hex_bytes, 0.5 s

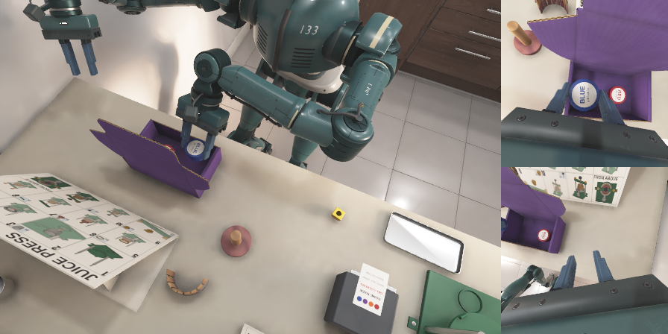R -401 540 525, 1 86 -51, -100 1 -1, 33. L -123 616 349, -26 85 -45, -86 0 50, 52. Base. Camera 1604, 2 90 44, 100 -2 0

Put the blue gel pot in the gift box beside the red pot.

800800800800800800B3E7DC97090184280478D9F9800800800
